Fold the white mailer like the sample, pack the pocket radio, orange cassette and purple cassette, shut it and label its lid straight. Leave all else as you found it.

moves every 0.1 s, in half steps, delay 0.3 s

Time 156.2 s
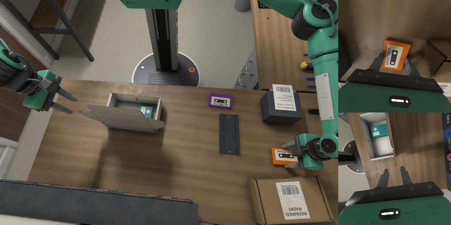C567 R411637317531595498485502401035e338572393 L600684281483599502491500400063e602602370

L498418504
L498432504
L498456502
L498476502
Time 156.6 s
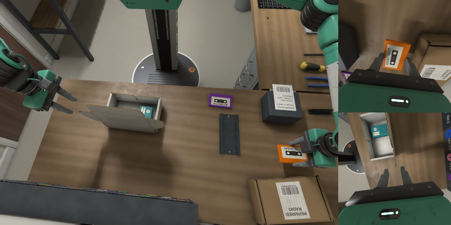C567 R411637317531595498485502401035e338572393 L600668281483599501491500400063e605593373

hold
L498494502
hold
hold
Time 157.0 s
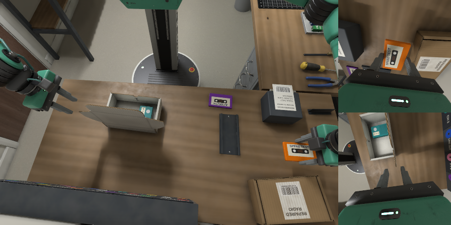C567 R411637317531595498485502401035e338572393 L600662281483599501491500400063e606591373

hold
hold
L500498504
hold
L498498504
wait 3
L466498519500492500500e508490508
L433496536500482500500e523480521
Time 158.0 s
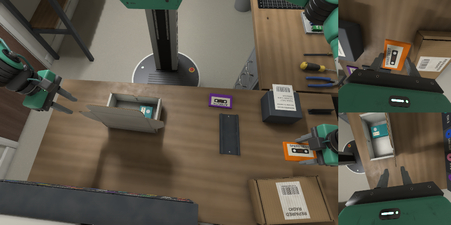C567 R411637317531595498485502401035e338572393 L600662281483599501491500400063e606591373

L411494546500478500500
L405494550500476502500
L399496550500474502500
L399496550500474502500e508488510
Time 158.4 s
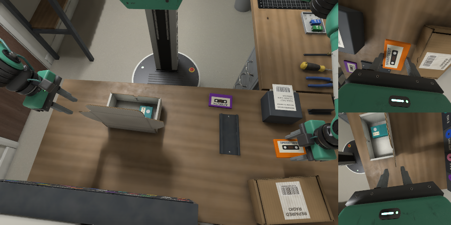C567 R411637317531595498485502401035e338572393 L588662287483599500501500400063e611588379

L399496550500474500500e502486504
L399496552500474500500e498484500
L399496552500474502500
L401494550500474502500
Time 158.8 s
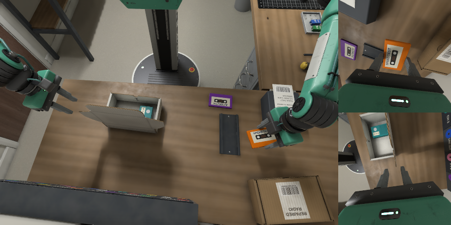C567 R411637317531595498485502401035e338572393 L567661298483599496521500402063e614585383

L401496550502474500500
L401496550500474500500e475484475
L401496550500474502500e471484471
L399496550500474502500e465486465
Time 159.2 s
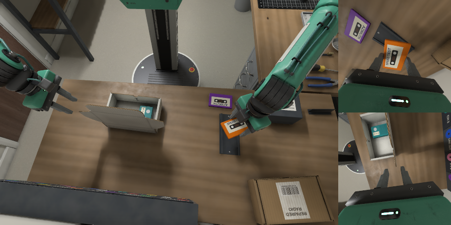C567 R411637317531595498485502401035e338572393 L546661308484599493539500408063e613583381

L399498546500474500500e457490457
L399498542500472500500e449486453
L397498534500470502500e433484446
L393498527500470502500
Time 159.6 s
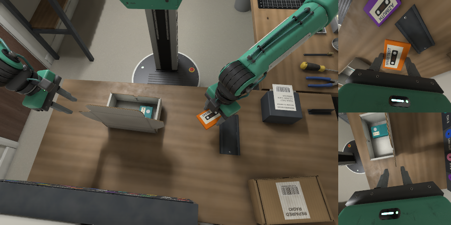C567 R411637317531595498485502401035e338572393 L524661318486598490556499417063e606580375

L390498521500470500500
L390500517500468500500
L390500515500468502500e401492446
L392500513500468502500e397490452
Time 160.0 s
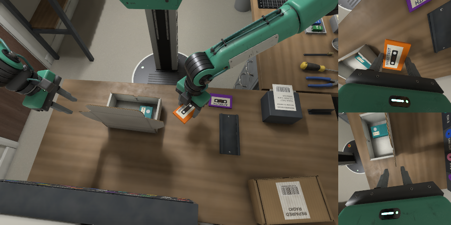C567 R411637317531595498485502401035e338572393 L502661324488598487573500431063e591577363

L392498513500468500500
L392498515498468500500
L392500515498468502500
L392502515500468502500e387504477
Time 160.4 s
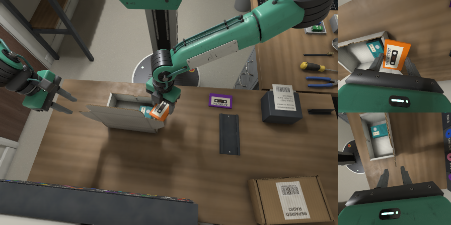C567 R411637317531595498485502401035e338572393 L478661327492599485587500451063e569575352

L392500515500468502500e382506483
L398506512498470500500e388510491
L422538508498478500500e410530494
L448570501500486502500e432554494
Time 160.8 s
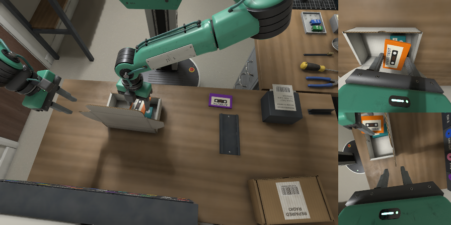C567 R411637317531595498485502401035e338572393 L454662329496599484596500473063e544576347

L478584495500492502500e462558495
L496582490e476556497
L504564492
L502540496
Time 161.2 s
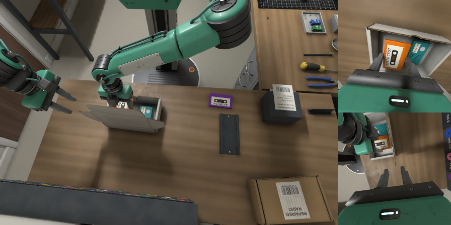C567 R411637317531595497485502401035e338572393 L442674329498599483599500485063e529584346

L502518500
L502504500500500500512
hold
hold
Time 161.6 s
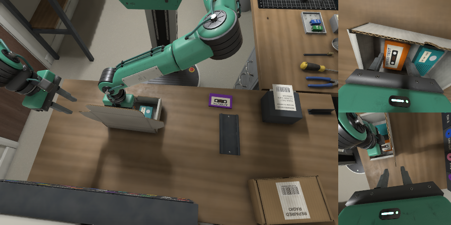C567 R411637317531595497485502401035e338572393 L442684328497598483599500485063e527590345

hold
hold
hold
hold
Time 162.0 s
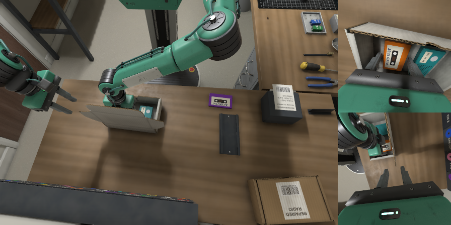C567 R411637317531595498485502401035e338572393 L441685328498599483599500485075e527591345

hold
hold
L504498502
L506498502
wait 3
L502464504
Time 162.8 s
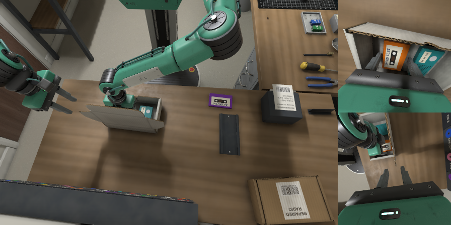C567 R411637317531595498485502401035e338572393 L442685328498599483599500485075e528591345

L502430506e510458502
L506406508e518442504
L516404512500496500500e526442505
L550426511500484500500
L582456510500474500500
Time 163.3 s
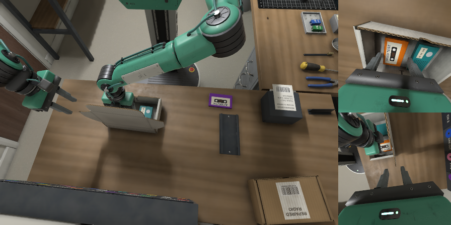C567 R411637317531595498485502401035e338572393 L442675328498599483599500485075e530583346

L604480510500468500500
L610492511500466500500e586484510
L610496511500464500500e584486514
L608496511500464500500e582490518
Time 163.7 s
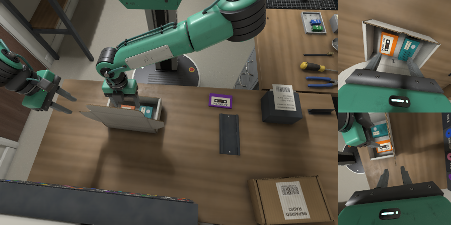C567 R411637317531595498485502401035e338572393 L454662330500598482600500499075e545575347

L610498511502466500500e589492524
L610496511502466500500
L610498511500464500500
L608496511500464498500
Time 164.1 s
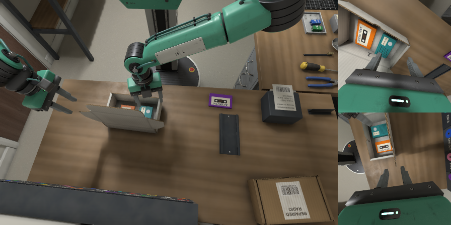C567 R411637317531595498485502401035e338572393 L478661332504598483597500525075e564571352

L604498514500464498500e579498538
L596498514500464500515e571496540
L584496514500464500500
L572498514500464500500
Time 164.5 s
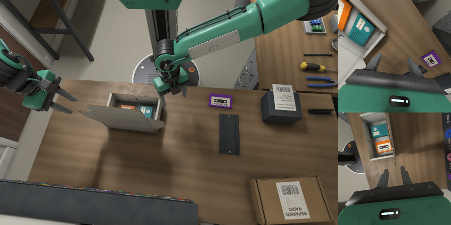C567 R411637317531595498485502401035e338572393 L501661335509598485587500549075e583571360

L566500514500464498500
L560500513500464498500
L556500515500464500500
L556504515500462500500e535504529
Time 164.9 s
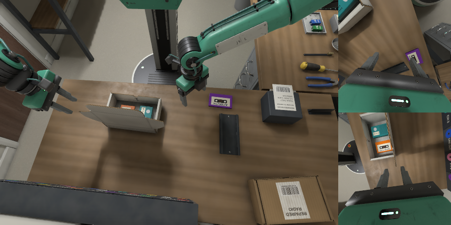C567 R411637317531595498485502401035e338572393 L518661337512599487571501571090e596572368

L556510515500462500500
L556516515500464500500
L556520515500464500500e539540531
L554522515500466500500e537542531
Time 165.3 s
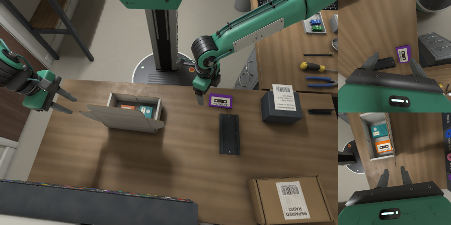C567 R411637317531595498485502401035e338572393 L531662340515598491549500587090e605573375

L544520513500472500500e527528525
L532516509500478498500
L518508508500486498500
L508502504
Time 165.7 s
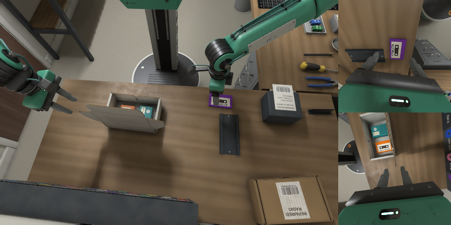C567 R411637317531595498485502401035e338572393 L542666343516599496525500597090e613580383

hold
L500498502500500500500
hold
hold
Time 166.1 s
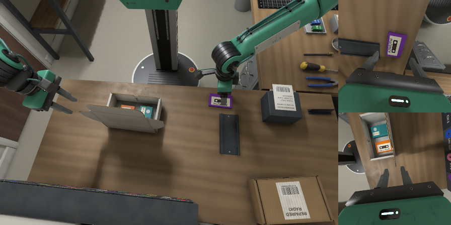C567 R411637317531595498485502401035e338572393 L546668343517598497516500599090e615581384

hold
hold
L498498502
hold
L498500502
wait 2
L500526502500500500491
L500554502e492532484
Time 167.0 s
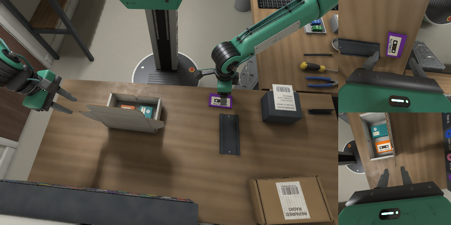C567 R411637317531595498485502401035e338572393 L545668343517598497516500599090e614581384

L500560502e494544486
L500550502e496538490
L500544504e492526488
L500536502
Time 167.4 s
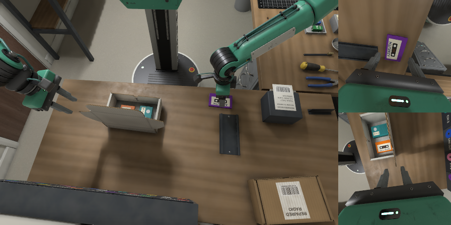C567 R411637317531595498485502401035e338572393 L545677343517598497516500599081e614586382

L500520502
L500506502
hold
L500498502500500500478
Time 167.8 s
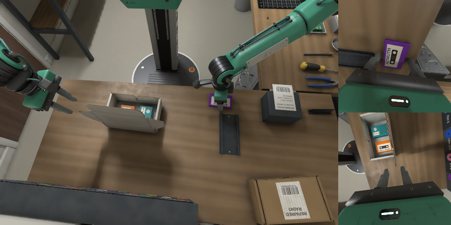C567 R411637317531595498485502401035e338572393 L546685344517598497516500599081e613591380

hold
hold
hold
L500494502
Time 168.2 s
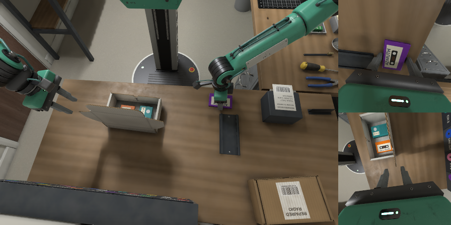C567 R411637317531595498485502401035e338572393 L546685344517598498516500599063e613591380

L498474502500500500495
L498452502
L500428502
L500416502e510466516
L500420502e508468514
